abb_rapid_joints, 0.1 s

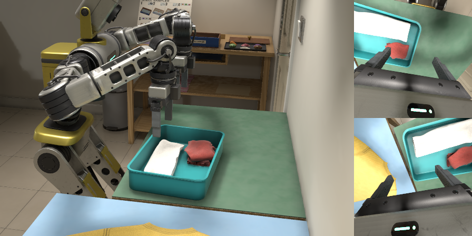R joints 101 81 -76 107 100 -113 35, 356 -406 1017, 1 0 -100, 13 99 0, 110. L joints 110 -2 -87 82 110 -95 78, 370 -92 1017, 0 0 -100, 12 99 0, 110. Torso joints 336. Base. Camera 508 -1490 1473, -10 92 -37, 99 11 2
T_ROB_R: MoveAbsJ [101.5,81.0,-76.0,106.9,99.6,-113.2,35.3], vmax, fine, tool0;
T_ROB_R: g_MoveTo 110.0;
T_ROB_L: MoveAbsJ [110.4,-2.0,-87.0,81.9,109.9,-94.9,78.2], vmax, fine, tool0;
T_ROB_L: g_MoveTo 110.0;
Set_torso [335.8];
Set_base [0.0,0.0,0.0];

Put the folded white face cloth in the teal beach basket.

Stop;
